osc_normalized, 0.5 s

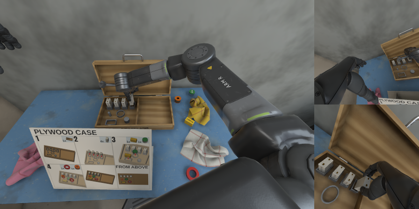R 594 -71 110, 0 0 -100, 93 -36 0, 30, tips 15 23 124, 23 68 125, 6 68 125, -10 42 56, -22 41 51. L 456 196 495, 0 0 -100, -100 0 0, 96, tips 15 12 123, 21 -106 124, 4 -106 125, -13 -107 122, -28 -104 102. Base. Head -22 50. Camera 70 -28 649, 59 -24 -77, -37 -93 1

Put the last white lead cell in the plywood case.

[0.000, -0.001, -0.020, 0.000, 0.000, 0.000, 0.68, 0.000, 0.000, 0.000, 0.000, 0.000, 0.000, 0.000, 0.000, 0.000, 0.000, 0.000, 0.000, 0.000, 0.000, 0.000, 0.000, 0.000, 0.000, 0.000, 0.000, 0.000, -1.00, 0.000, 0.000, 0.000, 0.000, 0.000, 0.000, 0.000, 0.000, 0.000, 0.000, 0.000, 0.000, 0.000, 0.000, 0.000, 0.000, 0.000, 0.000, 0.000, 0.000]
